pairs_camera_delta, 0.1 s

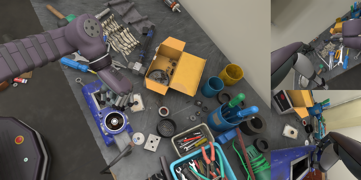R -66 62 612, -19 85 50, 95 28 -11, 0, tips 16 31 121, 17 49 123, 7 36 66, -9 35 58, -23 35 52. L -309 -305 509, -7 41 91, -87 42 -26, 114, tips 15 24 137, 21 -109 141, 4 -109 140, -13 -110 136, -28 -111 118. Camera 690, 7 -41 -91

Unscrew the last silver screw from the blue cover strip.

R: position x=+0 y=+0 z=+2 rotation rx=+0.5 ry=-5.4 rz=-10.7 thumb thumb_x=+1 thumb_y=+5 thumb_z=-2 index index_x=+2 index_y=-10 index_z=-5 middle middle_x=+0 middle_y=+2 middle_z=-1 ring ring_x=+0 ring_y=+2 ring_z=-1 little little_x=-1 little_y=+1 little_z=+0 | L: position x=+0 y=+0 z=+0 rotation rx=+0.0 ry=+0.0 rz=+0.0
